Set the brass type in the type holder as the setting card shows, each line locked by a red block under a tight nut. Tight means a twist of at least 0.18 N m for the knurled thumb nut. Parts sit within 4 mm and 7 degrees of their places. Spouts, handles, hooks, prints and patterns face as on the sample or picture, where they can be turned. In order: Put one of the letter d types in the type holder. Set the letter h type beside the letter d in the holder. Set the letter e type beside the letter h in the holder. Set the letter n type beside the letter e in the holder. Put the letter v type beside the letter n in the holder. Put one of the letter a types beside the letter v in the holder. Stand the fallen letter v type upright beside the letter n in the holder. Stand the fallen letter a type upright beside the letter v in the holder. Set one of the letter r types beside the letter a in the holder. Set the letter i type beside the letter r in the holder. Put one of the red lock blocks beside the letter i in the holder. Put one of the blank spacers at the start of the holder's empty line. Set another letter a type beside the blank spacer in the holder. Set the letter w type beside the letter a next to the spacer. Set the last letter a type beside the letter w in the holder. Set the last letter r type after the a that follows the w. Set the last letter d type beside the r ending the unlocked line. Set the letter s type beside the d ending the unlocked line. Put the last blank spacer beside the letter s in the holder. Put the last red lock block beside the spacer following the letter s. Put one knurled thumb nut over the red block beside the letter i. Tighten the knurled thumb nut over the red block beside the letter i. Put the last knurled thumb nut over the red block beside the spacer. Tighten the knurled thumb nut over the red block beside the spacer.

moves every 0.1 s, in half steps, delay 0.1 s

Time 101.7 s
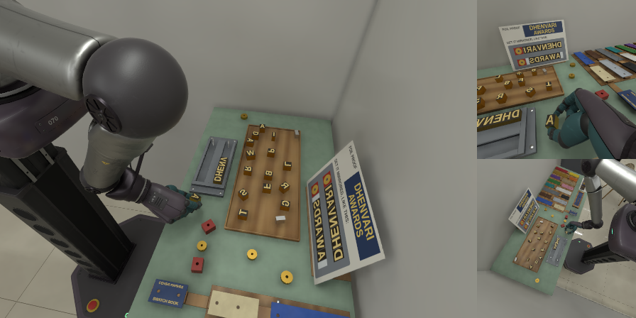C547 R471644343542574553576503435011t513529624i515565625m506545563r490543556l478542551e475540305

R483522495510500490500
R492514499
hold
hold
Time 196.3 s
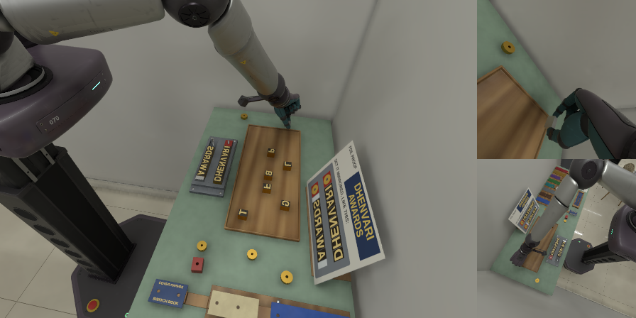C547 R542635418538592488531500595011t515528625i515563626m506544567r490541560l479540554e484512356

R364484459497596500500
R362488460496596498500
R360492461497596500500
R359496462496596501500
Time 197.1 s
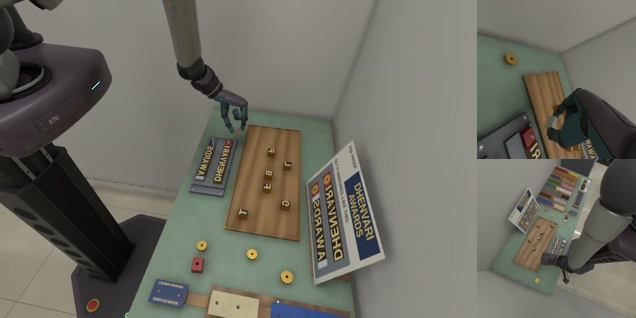C547 R497632405508591460598499518011t515528625i515563626m506544567r490541559l478541553e472502387

R408522479498562501500
R439528488498540501500
R465526495498522501500
R482518499
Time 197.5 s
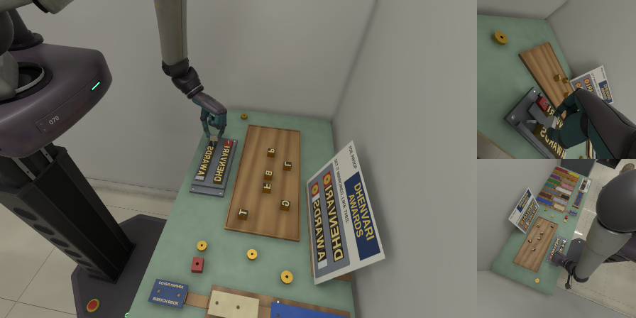C547 R483636401495591459599499485011t515528625i515563626m506544567r490541559l478541553e472508391

R492508499
hold
hold
hold
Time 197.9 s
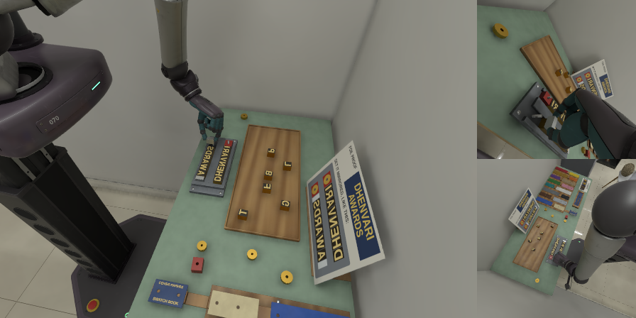C547 R481638401493591458599500483011t515528625i515563626m506544567r490541559l478541553e472509392

R500506497503500497500
R500512497503498495500
R501522494
R499528496502498496500
R500530497
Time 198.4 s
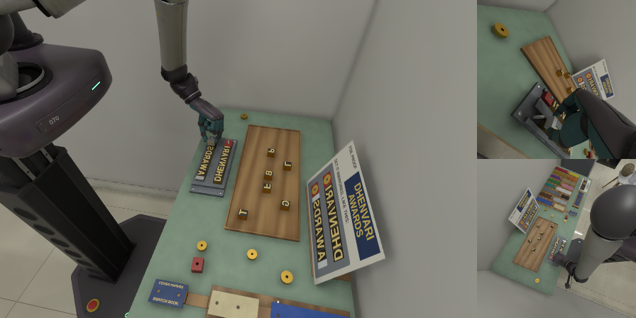C547 R482641401495591460599498484011t515528625i515563626m506544567r490541559l478541553e472512393

R497526497
R497520497
R497514497
hold
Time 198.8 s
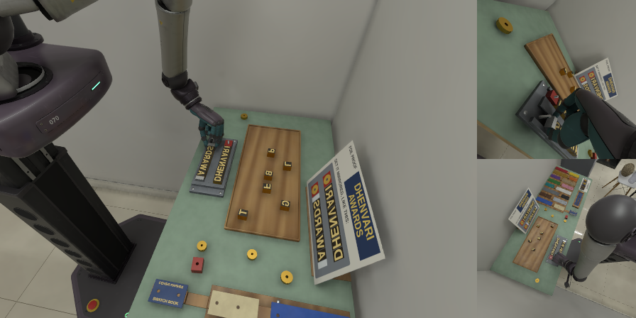C547 R482645400496591460599498484011t515528625i515563626m506544567r490541559l478541553e472515394

hold
R497502497
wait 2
R497500497t501504499i501496499
Rt501500500i500499500
Rt500498500i500502500
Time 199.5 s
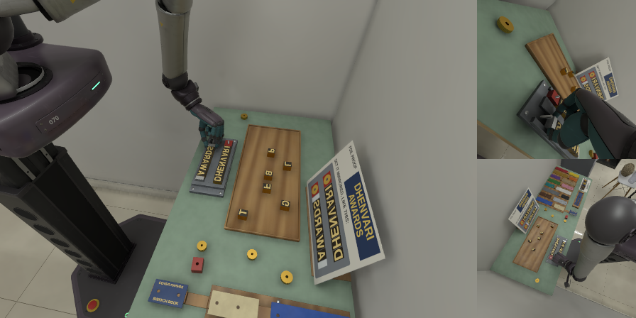C547 R482645400496592460599498484012t514527625i515563626m506544567r490541559l478541553e472515394

R497496497t500499500i500501500
R497486497t500497500i500503500
R496470495t500495500i499508500m500500501r500500501l500500501
R498456481503500500500t500493500i499509499m500500502r500499503l500499502
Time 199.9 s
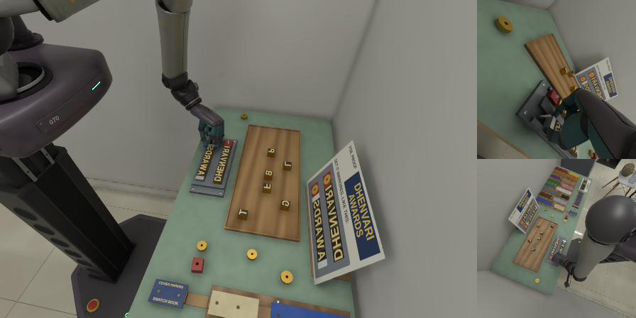C547 R482643400496592460599498484017t514524625i515567626m506544567r490541559l478541553e472514394

R497452461504500499500t501497500i500506499r500499505l500499504
R498460424509498498500i500502499m500500502
R497470392513496497500t500502500m500500502r500500503l501499504
R494480366516496497500t500501500i500499500m500500505r500500502
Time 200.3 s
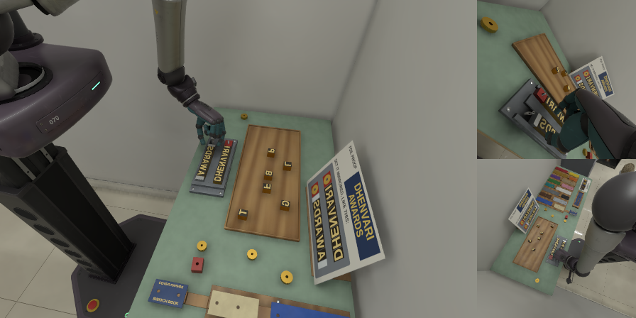C547 R482637391497593464599497485022t515521625i515573625m506544569r490540564l478539558e473505387

R494486353517496499500m500500502r500500502
R492490350518496501500m500500502e531482390
R493494349518496501500m500500502e533488375
R492498350520496499500e532498361
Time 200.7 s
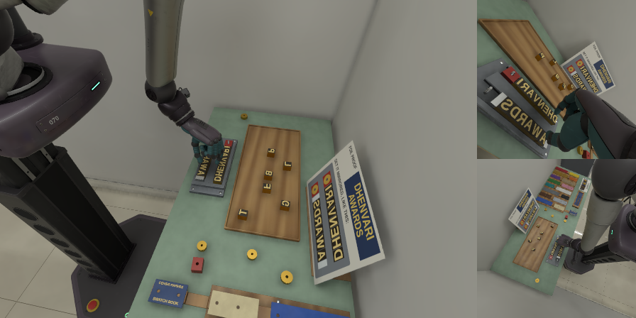C547 R481635367498596473599498487022t515521625i515572625m506543572r490540566l479539559e478501370

R492500350519496498500e524502352
R492502350519496498500e512504341
R493504351519496498500e498502332
R493508351520496499500
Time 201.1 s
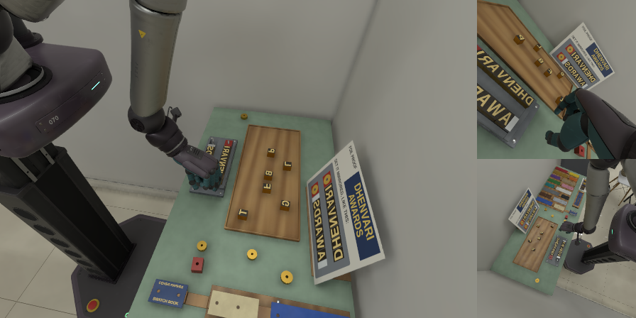C547 R481635343499599483599499489021t515521625i515572625m506543574r490540566l479539559e481502345

R493510351520496499500
R493514351517496499500
R493516354517496499500
R493520367516496500500
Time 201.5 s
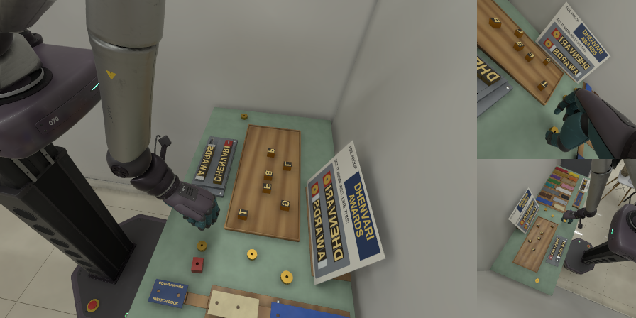C547 R480638319500600494600500491021t515521625i515572625m506543574r490540566l479539559e475502318

R493522387514496499500
R494526420
R495528453
R496522480503500500500
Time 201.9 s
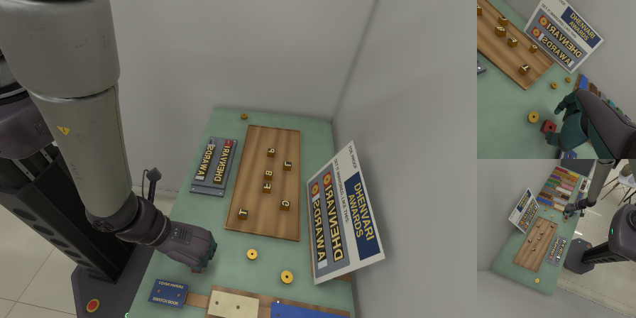C547 R480642304500600500600500492021t515521625i515572625m506543574r490540566l479539559e468504303

hold
hold
hold
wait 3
R501498502
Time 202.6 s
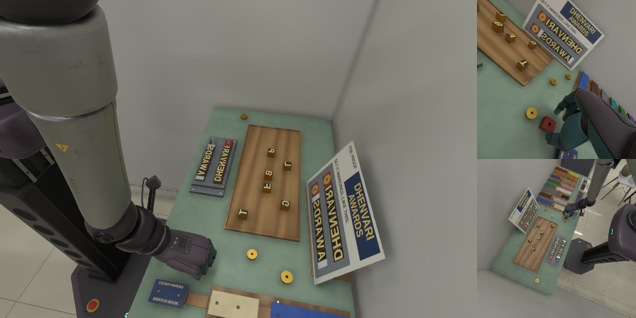C547 R480644303500600501600500492021t515521625i515572625m506543574r490540566l479539559e467506301

hold
hold
R498500501
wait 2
R497506500499498498500
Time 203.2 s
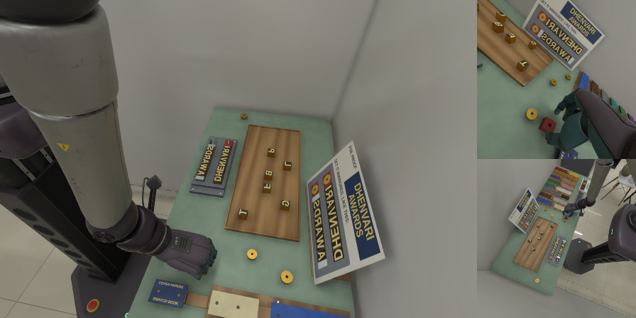C547 R480644303500600501600500492021t515521625i515572625m506543574r490540566l479539559e467506301

R496514501
R496522501
R497526500t500506500i500495500
R497522500
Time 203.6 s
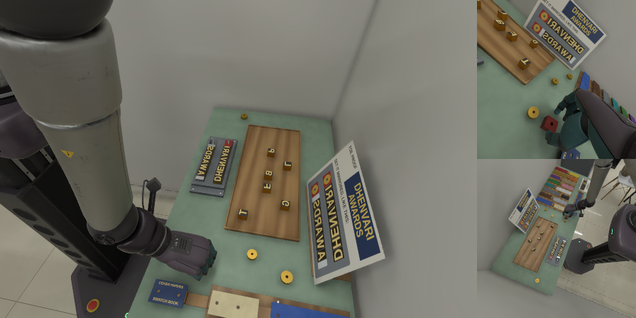C547 R479647303500600500600500493020t515522625i515571625m506543574r490540566l479539559e468509301

R497516500i500495500
R498508501t500505500i500495500
Rt500500499i500495500
Rt500499500i500494500
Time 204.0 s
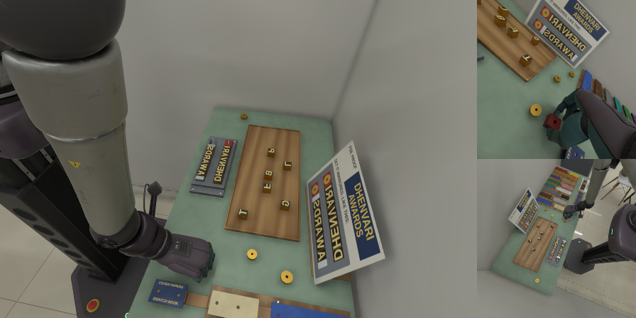C547 R479649303500600500600500493012t515527624i515565626m506543574r490540566l479539559e469512300

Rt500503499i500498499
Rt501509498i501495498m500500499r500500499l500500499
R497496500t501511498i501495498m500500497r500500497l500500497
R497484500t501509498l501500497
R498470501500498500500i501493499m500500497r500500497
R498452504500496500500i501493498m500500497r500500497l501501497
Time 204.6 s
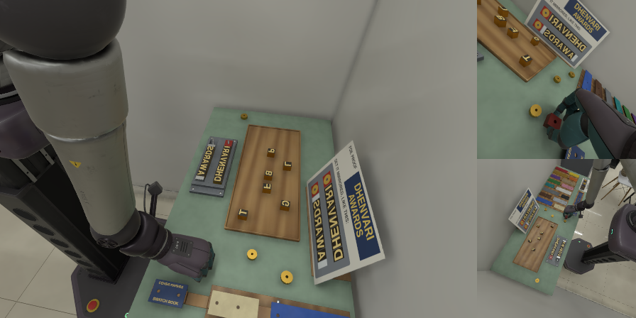C547 R480648303501600500600499493010t515529624i515565625m506544571r490540563l479539557e468510301

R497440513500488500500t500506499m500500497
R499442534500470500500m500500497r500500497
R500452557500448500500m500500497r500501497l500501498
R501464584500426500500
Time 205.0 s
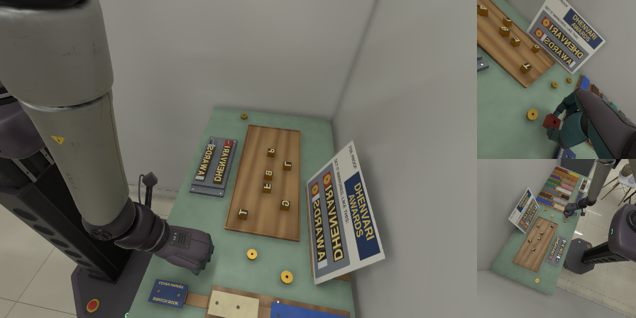C547 R480639306500600500600500502011t515528624i516564625m507544568r490540560l479540554e466501303

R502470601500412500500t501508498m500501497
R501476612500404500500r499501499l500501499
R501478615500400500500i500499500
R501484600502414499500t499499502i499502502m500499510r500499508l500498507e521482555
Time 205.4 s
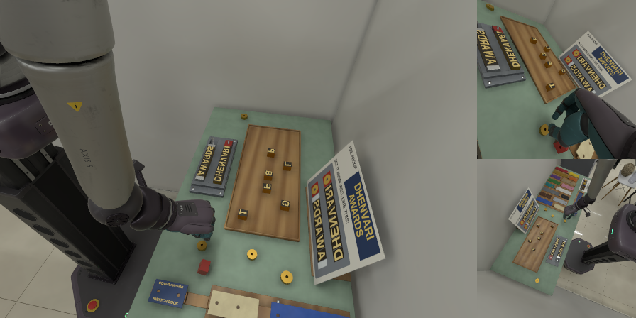C547 R480634322500600500587500549001t516536623i516558623m507545564r490541558l479541552e468495310

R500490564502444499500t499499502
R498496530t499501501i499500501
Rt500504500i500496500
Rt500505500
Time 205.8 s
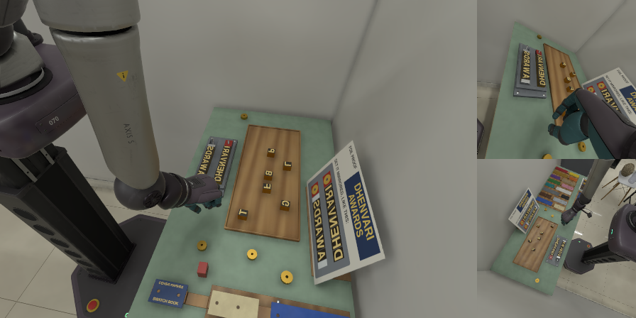C547 R480633333501600500568499574001t515536624i516560625m507543574r490540566l479539559e470494315

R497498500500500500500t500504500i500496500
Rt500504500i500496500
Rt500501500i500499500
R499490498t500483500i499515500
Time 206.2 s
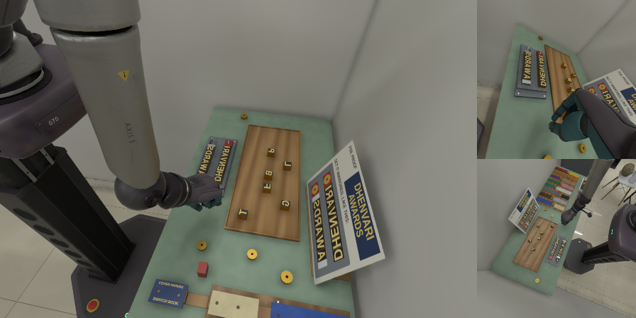C547 R480633333501600500567499574000t515541624i516555625m507543574r490540566l479539560e470494315

R501480494503498503500t500481500i499517500
R502474483508492507500
R503480469513484513500
R508490450518474522500
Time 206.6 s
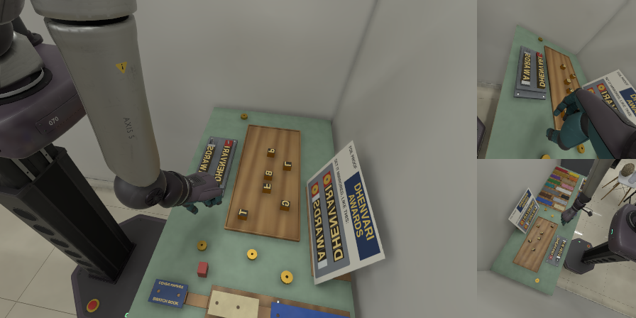C547 R481630332499600503566499575019t515523624i515571626m507543575r490540566l479539560e468491315

R511502434521468529500
R511512424522462536500
R510520420521460539500
R509524418520460540500
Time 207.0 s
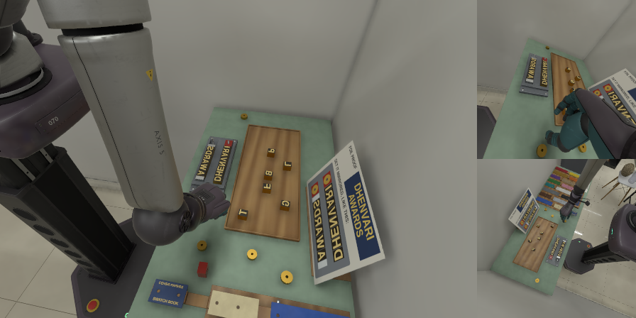C547 R482630322482598513551498586021t515522624i515572626m507543575r490540566l479539560e473500316

R509528418518460542500
R510530423516460541500
R510534427513462541500
R509536438509466536500
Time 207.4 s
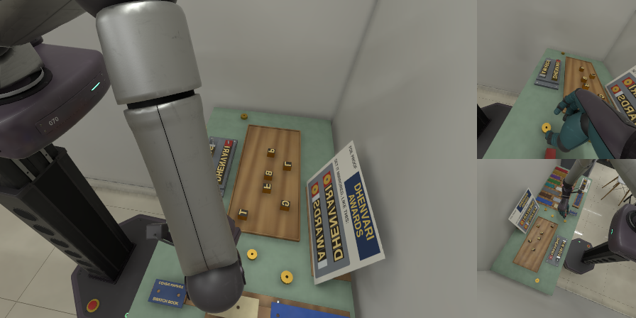C547 R483635309457589516531498595021t515522624i515572626m507543575r490540566l479539560e479519314

R508538450505470532500
R504536466503478523500
R502534480501486514500
R501526492501494507500
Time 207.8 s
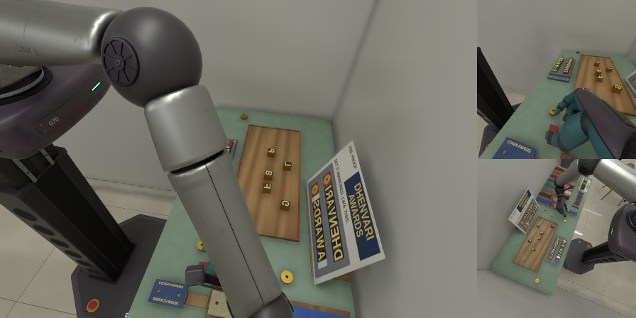C547 R484640301440579510516499599021t515522624i515572626m507543575r490540566l479539560e479537313

hold
hold
hold
hold
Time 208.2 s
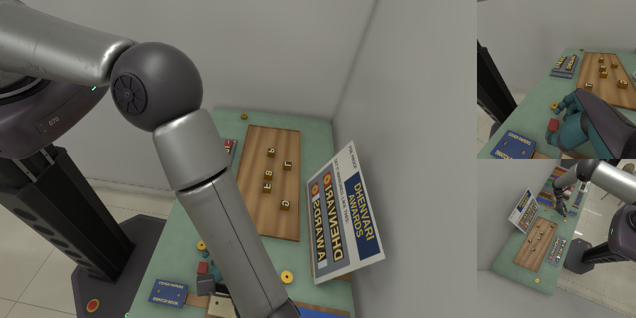C547 R484643300438578509514499599021t515522624i515572626m507543575r490540566l479539560e479540313

R498508501
R498518501498502501500
R498528501
R498530501t500506500i500495500
R498524501
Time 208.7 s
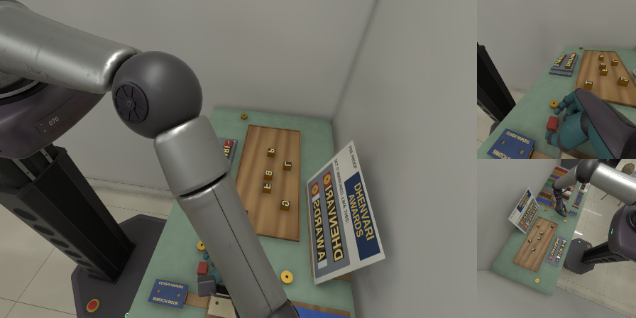C547 R484647300437577510515500599020t515522624i515571626m507543575r490540566l479539560e478543312

R497516500i500495500
R497508500t500504500i500494500
Rt500499500i500495500
Rt500499500i500494500
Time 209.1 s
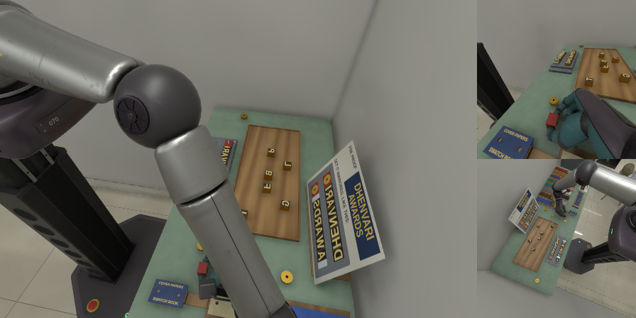C547 R484649300437577510515500599012t515527625i515565626m507543575r490540566l479539560e478546312

R498500501t500504499i500496499m500500499
Rt501510498i501494498m500500497r500500497l500501498
R498498501t501512497i501494497l501500497
R498486501t500512498i501492498m500500497
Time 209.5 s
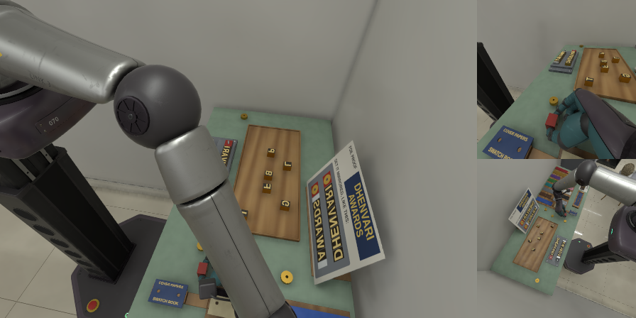C547 R484649300438578509515500599011t515528624i515564625m507544572r490540564l479539558e478546312

R498472501499500498500t500510498m500500497r500500497l501501497
R497454503499502496500m500500497l501500497
R497444505499504493500i502490497m500500497r500500497
R495448509497508484500m500500497r500500497l500500498
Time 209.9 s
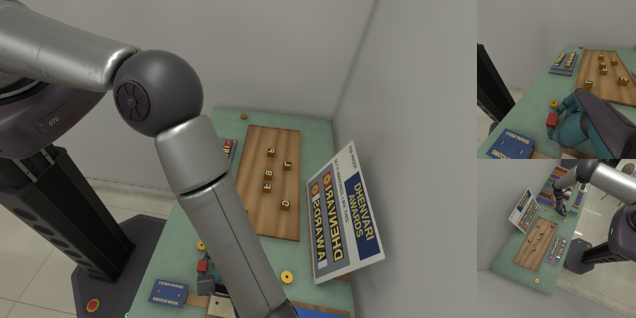C547 R484643300439579510516500599010t515529624i515564626m507544569r491540561l480539555e479539313

R493456516495512475500e498402501
R489466524492516465500m500500497r499501497l500500498
R486474530490520459500
R485480535489522458500t502509498m500500497l500501498
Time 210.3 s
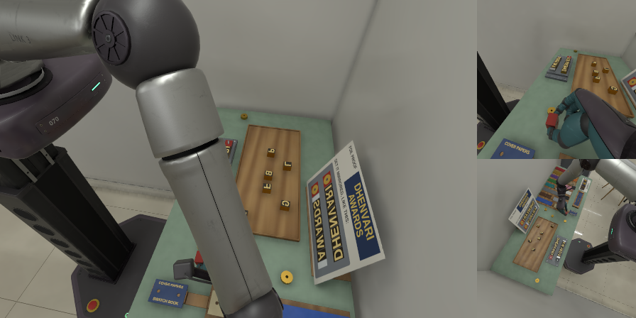C547 R484638304454588511524500597010t515529624i516564626m507544566r490540558l479540552e479522313

R483484539488524456500
R484486541485524456500m500501498r500501499
R484490541483524454500
R484492541482524455500r500501499l500501499
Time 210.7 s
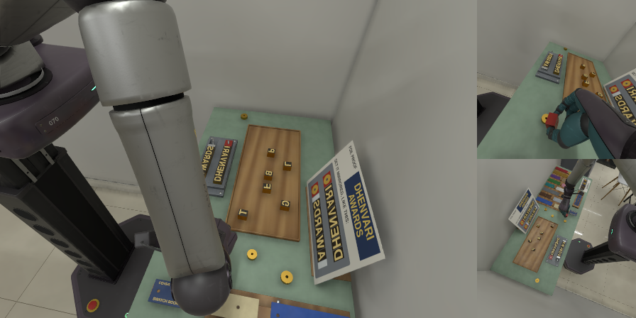C547 R482636310479597508537500593011t516529625i516564625m507545563r490541557l479541551e474506312

R484496541480524457500
R484498541479524458500
R484500541477524459500r500502499
R484502541476524460500
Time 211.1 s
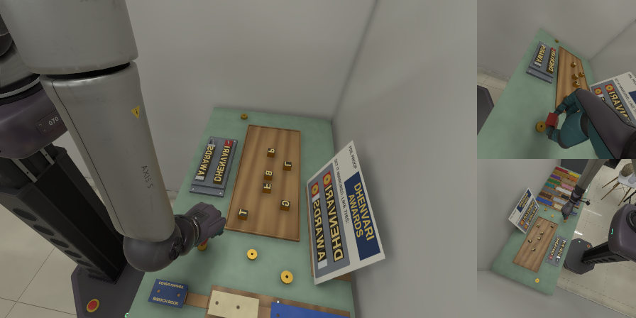C547 R481636316504600498549500587011t516528625i516564625m507545563r490542556l478542551e466498305

R484504541476524460500
R484506541474522462500
R484510541473524463500
R487512541470524463500
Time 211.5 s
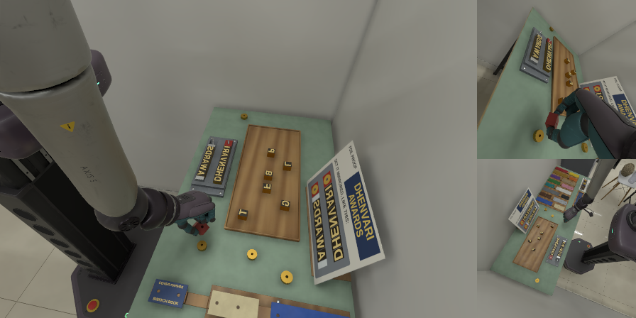C547 R480637323524596483560499580011t516528625i516564625m507545563r490543555l478542550e462500298

R489516540467524465500
R489518537464524465500
R489520537462524466500
R489522537464524468500
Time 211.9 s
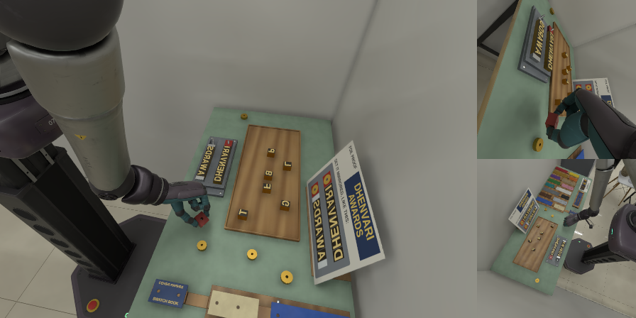C547 R479639329538584463571499571011t516528625i516564625m507545563r490543555l478542550e471515302

R488524536464524468500
R490528532467522472500
R490528526471518477500
R495530519477514485500
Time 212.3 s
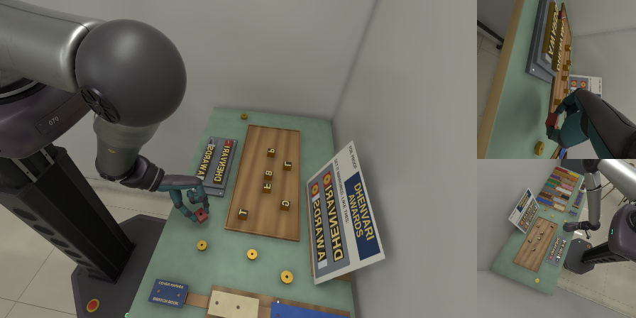C547 R478643334544569443579500561011t516528625i516564625m507545563r490543555l478542550e477537308

R494528512484508490500
R498522507492504493500
hold
hold
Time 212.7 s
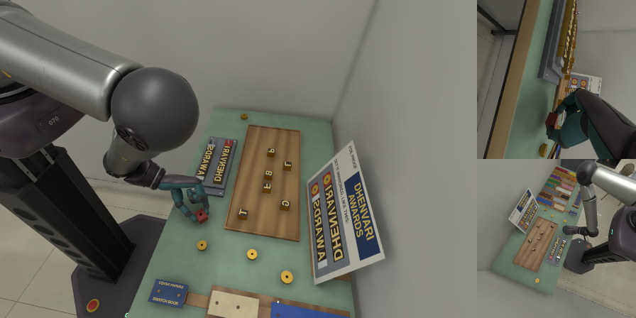C547 R478647335545563437581500558011t516528625i516564625m507545563r490543555l478542550e477547311

Rt499509498
hold
hold
R497504500496500498500
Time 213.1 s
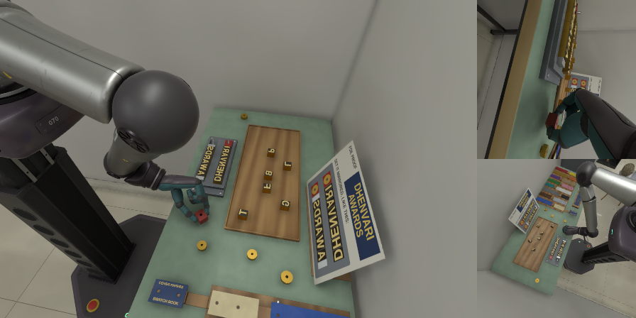C547 R478647335545563437581500558011t515528625i516564625m507545563r490543555l478542550e477547311

R497510500495500497500
R498514501
R498512501
R497508500
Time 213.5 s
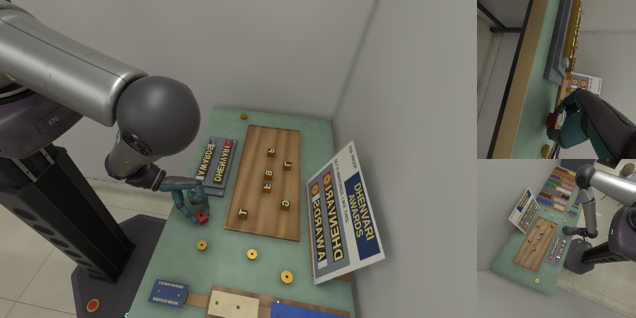C547 R478649335546561435581500558011t515528625i516564625m507545563r490543555l478542550e477550312

R497506500
hold
hold
hold
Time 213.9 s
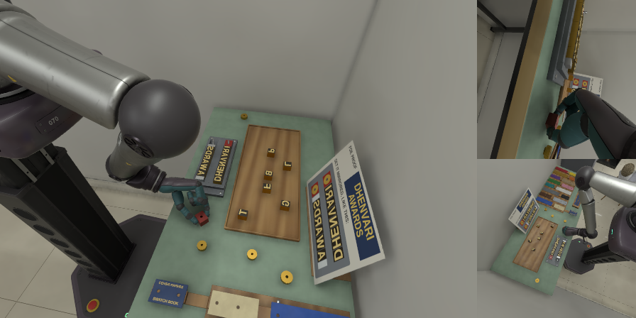C547 R478650335546561435581500558011t515528625i516564625m507545563r490543555l478542550e477551313

hold
Rt500505499i500496499
R499496498t501500500i500499500
Rt500498500i500502500
Rt500499500i500501500
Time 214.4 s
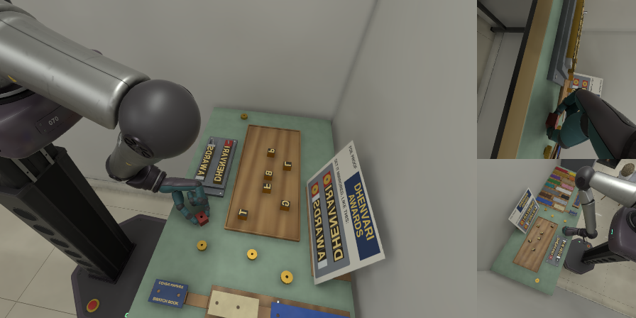C547 R478650335546561435581500558012t516527625i515565626m507545563r490543555l478542550e477551313

R497486500t499498500i500502500
R497474500t499496500i500504500e500480490
R500458500504500502500t500495500i500506500m500499505r500498504l501498502
R502452499507500505500m500498507l500498505
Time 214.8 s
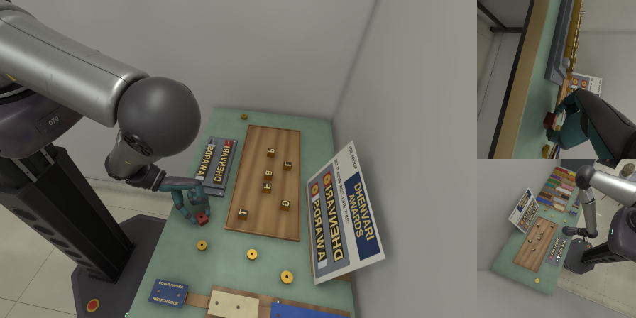C547 R478647335546561435581500558017t515524625i516568626m507545563r490543556l478542550e477548311

R505456496516500510500m500498508r500498507l500499504
R508464494523500515500m499500506l500499506
R509470492530500522500m499501504r500500502
R509474492536500525500r500500502l501499504
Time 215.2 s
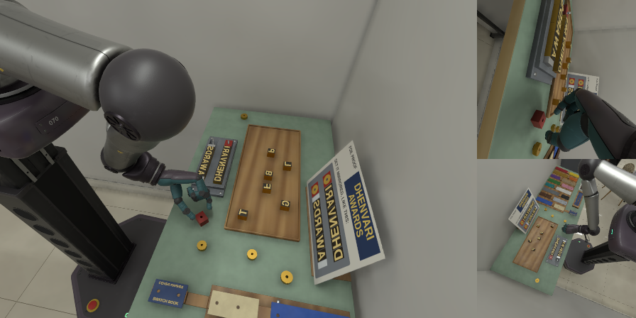C547 R479641335542569441581500558021t515521625i516572626m506543572r490541563l478539557e476534307

R509478492538500528500m500500502r500500502e458388454
R507482492540500527500m500500501
R502484493540500527500r500500502
R499486493540500527500
